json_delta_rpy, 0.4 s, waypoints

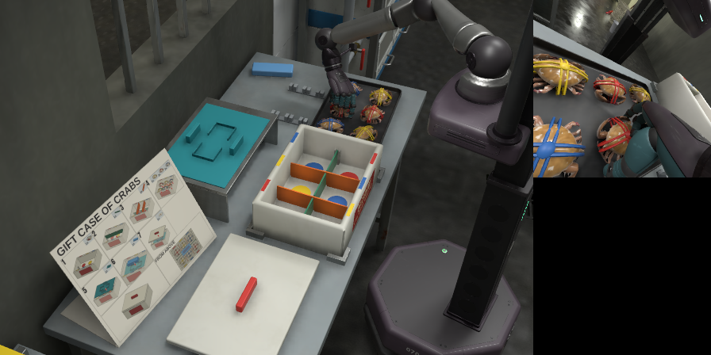R 514 -67 18, 4 10 -99, -92 38 0, 59, tips 15 -4 124, 15 96 125, 6 44 74, -10 40 66, -22 39 60. Base. Camera -289 1613 1429, 40 -61 -69, -83 -55 0

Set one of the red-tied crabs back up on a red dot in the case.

{"arm": {"position": {"x": 0.4, "y": 0.6, "z": 4.3}, "grip": 0.45, "thumb": {"thumb_x": -0.2, "thumb_y": 10.0, "thumb_z": 2.3}, "index": {"index_x": -0.1, "index_y": -10.2, "index_z": 1.8}, "middle": {"middle_x": 0.0, "middle_y": 0.0, "middle_z": -3.0}, "ring": {"ring_x": 0.0, "ring_y": 0.0, "ring_z": -3.0}, "little": {"little_x": 1.1, "little_y": 1.0, "little_z": -3.1}}}
